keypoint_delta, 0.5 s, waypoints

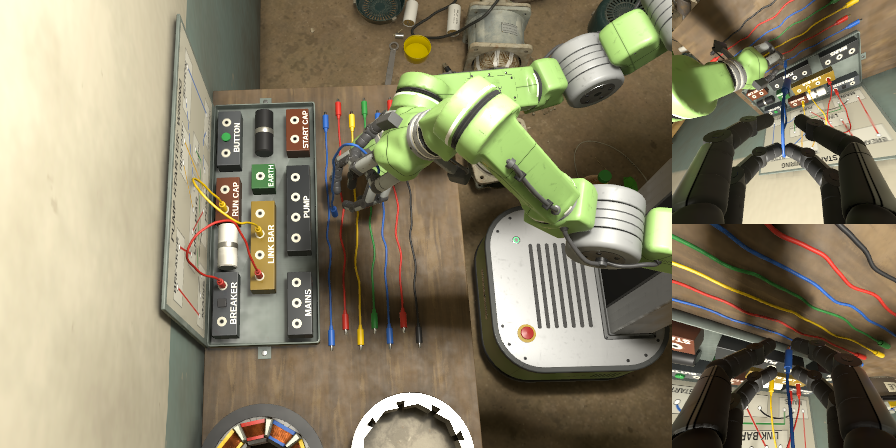R 3 1192 478, -43 86 -26, 52 0 -85, 16, tips 18 -16 147, 18 16 147, -18 16 146, -18 -16 147. L 29 914 424, -44 87 24, -48 0 -88, 22, tips 18 19 147, 18 -19 147, -18 -8 144, -18 8 144. Base. Camera 1274, -2 94 33, 100 2 0

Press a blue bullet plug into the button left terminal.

R489507490498501505502501497t500500500i500500500m500500500r500500500 L500500500t500500500i500500500m500509496r500491496
